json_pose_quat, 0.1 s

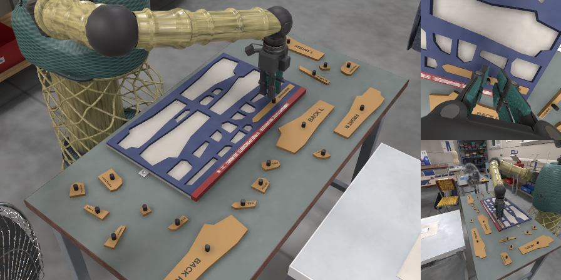R 703 16 54, 0 0 -100, 4 100 0, 20. Base. Camera 1214 -1047 996, -40 58 -71, 83 56 -1
{"arm": {"position": [0.703, 0.016, 0.054], "rotation": [0.002, 0.021, 1.000, 0.001], "gripper": 0.020}, "base": [0.000, 0.000, 0.000]}

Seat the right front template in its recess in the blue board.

{"arm": {"position": [0.724, 0.028, 0.055], "rotation": [0.002, 0.030, 1.000, 0.001], "gripper": 0.032}}
